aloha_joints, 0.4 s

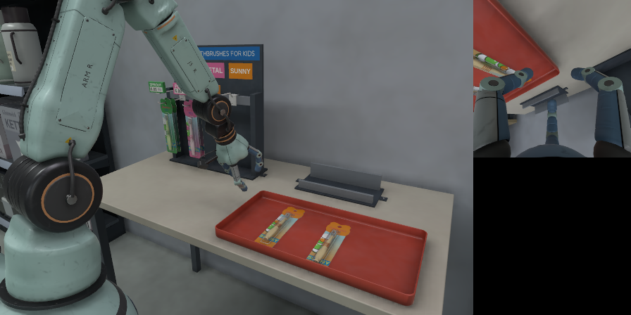R joints 7 8 127 15 6 -47, 458 -61 114, 46 -6 -88, 81 44 39, 70, tips 0 -43 147, 37 21 146, -37 21 146. Torso joints 159. Base. Camera -281 -535 493, 78 53 -34, 55 -83 -3
[0.129, 0.146, 2.220, 0.260, 0.097, -0.818, 0.49, 0.000, -0.043, 0.147, 0.037, 0.021, 0.146, -0.037, 0.021, 0.146, 0.159, 0.000, 0.000, 0.000]

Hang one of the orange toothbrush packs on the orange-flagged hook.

[0.298, 0.249, 2.017, 0.160, 0.475, -0.323, 0.49, 0.000, -0.043, 0.147, 0.037, 0.021, 0.146, -0.037, 0.021, 0.146, 0.159, 0.000, 0.000, 0.000]
